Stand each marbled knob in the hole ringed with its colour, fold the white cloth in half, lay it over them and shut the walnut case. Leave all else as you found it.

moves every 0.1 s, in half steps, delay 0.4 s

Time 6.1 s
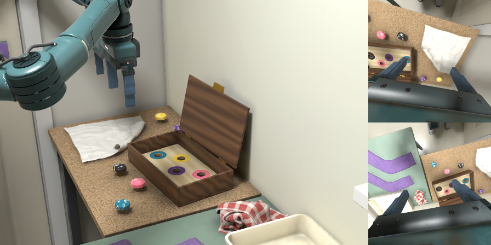C525 R462630570500600500461500592110e434594503 L441656660500600500461500592110e375572683

hold
R500494500 L500494500
R500480500e500482500 L500480500e500482500
R500464500e500464500 L500464500e500464500
R500454500e500456500 L500454500e500456500
R500454500e500456500 L500454500e498456500
R500458500e500460500 L500458500e500458500
R500472500e500464498 L500470500e502464500
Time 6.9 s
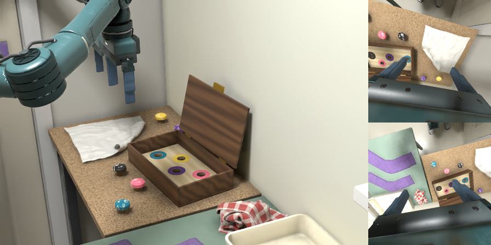C525 R462625570500600500461500592110e434590503 L441652660500600500461500592110e375567683

R500488500 L500488500
hold
hold
R500498500
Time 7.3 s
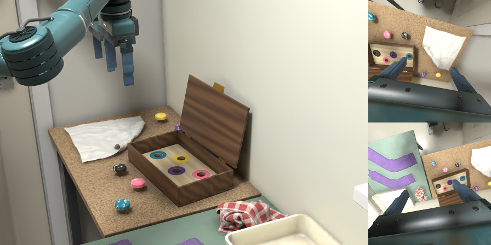C525 R462616570500600500461500592110e434581503 L441643660500600500461500592110e375558683

hold
B501500500
B509500496
B523499490
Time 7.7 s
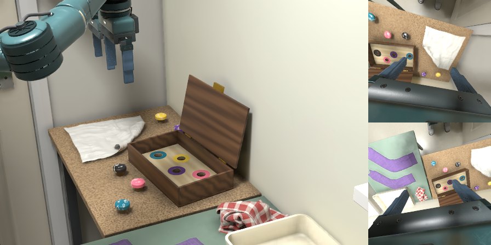C525 R462616570500600500461500592110e434580503 L441643660500600500461500592110e375558683

B538499484
B548499480
B553498479
B550498480
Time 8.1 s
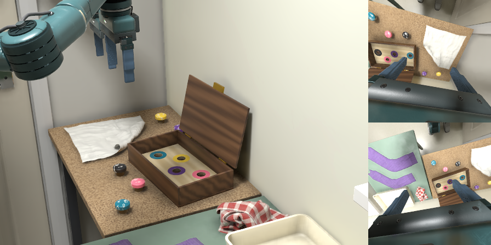C525 R464615570501600500462500592110e435580503 L444642660500600500462500592110e377558683

B541499483
B528499488
B512500494
hold
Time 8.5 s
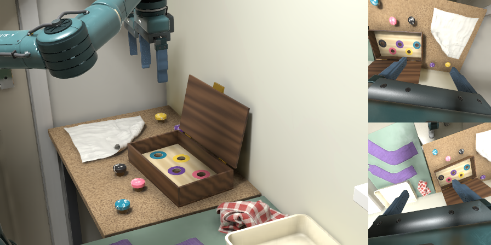C525 R486616570500600500468500595110e453580504 L472643661500600500468500595110e408558689

hold
L498498500
hold
hold
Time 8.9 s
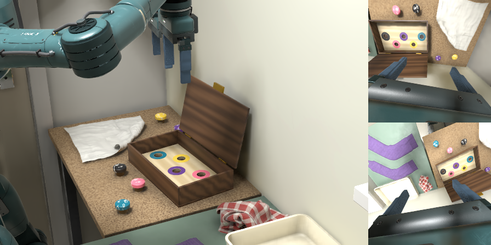C525 R493616569500600500470500596110e458580504 L481643660500600500470500595110e417558690

hold
hold
hold
hold
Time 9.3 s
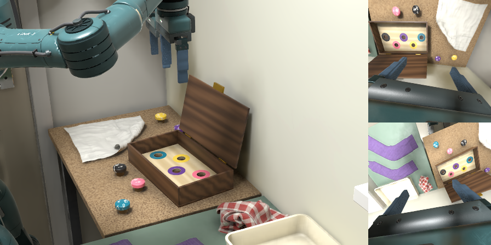C525 R492616569500600500470500595110e457580504 L480643660500600500470500595110e417558690

L501504492496498499500
L503510468486490498500
L508520434472478498500
L513524401456466497500
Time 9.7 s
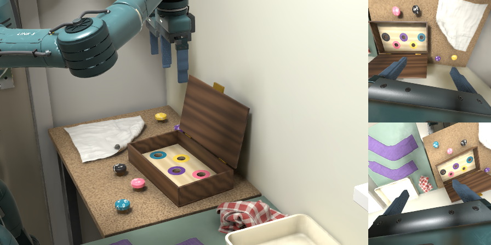C525 R492616569500600500470500595110e457580504 L480643660500600500470500595110e417558690

L518520373441454501500
L521508355430440507500e515556510
L529490353421428514500e515564510
L539472364413418525500e510570514
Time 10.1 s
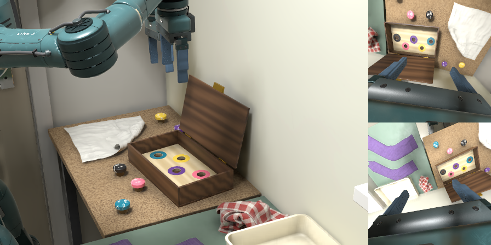C525 R492616569500600500470500595110e457580504 L482646646504598480456520587110e419563691

L550458388409412536500e506578515
L557450420412412545500e504582513
L562452453413416551500
L563462484419422552500
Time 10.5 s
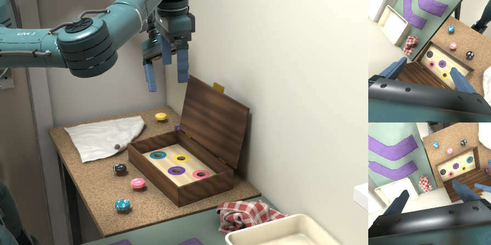C525 R492616569500600500470500595110e457580504 L489645615519573435418549531110e422577693

L559478509429430550500
L549490522441442543500
L537500524452456535500
L523502520468470523500
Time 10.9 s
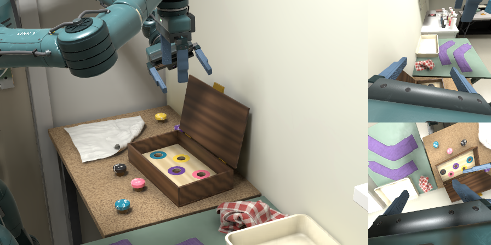C525 R492616569500600500470500595110e457580504 L502636604549536421414510451110e421593696

L512502512484484512500
hold
hold
hold
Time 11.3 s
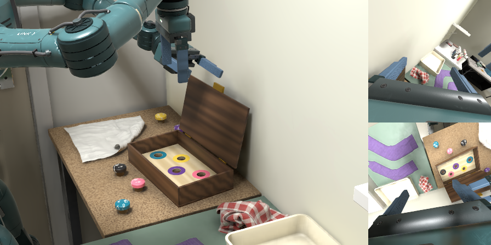C525 R492616569500600500470500595110e457580504 L510636608567525430437469429110e420601696

hold
L500500498500500502500
L503500496493496503500
L505498493487488506500
L507496491480482511500
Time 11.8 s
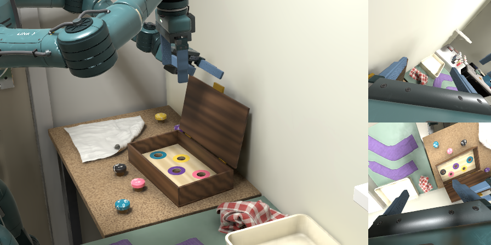C525 R492616569500600500470500595110e457580504 L511636609569524432441464427110e419604697

L509494491472476514500e500532488
L513496496463468518500e496544485
L514494502454462521500e493554481
L512498514448456524500e489562478
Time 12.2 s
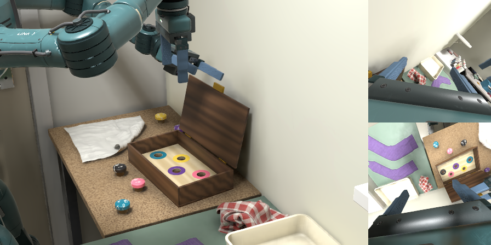C525 R492616569500600500470500595110e457580504 L512635608574521436449454427110e419607696

L510502526441452527500e483566477
L508510540437446529500e480570473
L501518557433440530500e475572468
L491530571428436531500e469574467
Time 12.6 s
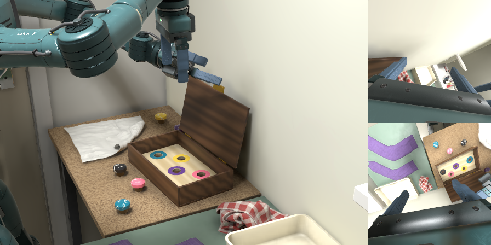C525 R492616569500600500470500595110e457580504 L515634609587514453479425437110e418618692

L479544584426432531500e463572466
L466558590429428529500
L451566594433426528500
L437572593439426527500
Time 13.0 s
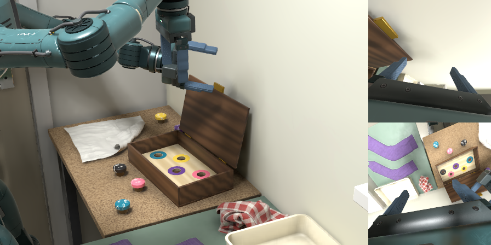C525 R492616569500600500470500595110e457580504 L515637618597518483514404475110e414630687

L428576588443426526500
L421576577452428525500
L417572566460434522500
L419562554467442519500
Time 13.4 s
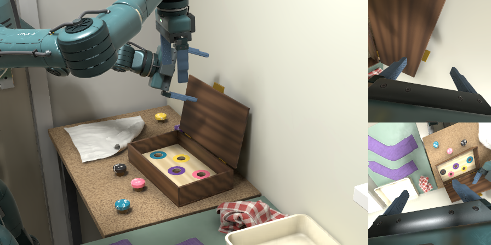C525 R492616569500600500470500595110e457580504 L505651638589540521530413540110e406645679

L427550541473450516500
L441540529482460513500
L458528520488474510500
L476514510495486505500
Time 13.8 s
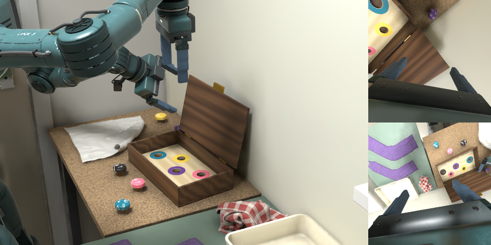C525 R492616569500600500470500595110e457580504 L485668654560567544507441580110e394656670

L490504502500494502500
hold
L502500500
hold
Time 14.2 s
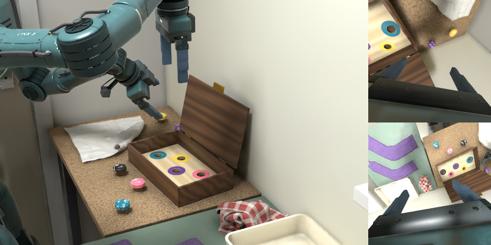C525 R492616569500600500470500595110e457580504 L475674659545576548493449586110e390659668

L501500504498500502460
L500506524491498503460
L502512549483496505460
L503518573474496510461
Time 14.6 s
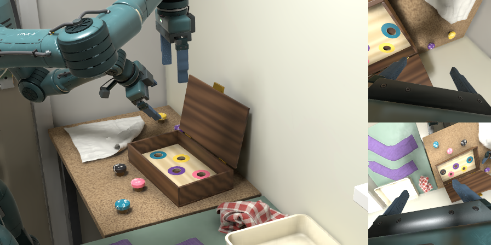C525 R492616569500600500470500595110e457580504 L474674659544576549492449586110e389659667

L504522590470494511500
L505522596468492511500
L505522598466492513500
L503522598466494513500
